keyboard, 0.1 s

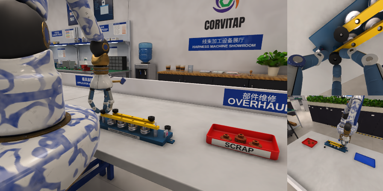R -170 216 686, 0 100 1, -13 0 -99, 27, tips 0 -22 146, 20 6 146, -16 14 146. Base. Camera 1111, 0 22 98, 100 0 0

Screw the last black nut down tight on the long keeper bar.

> d2 r7 q5
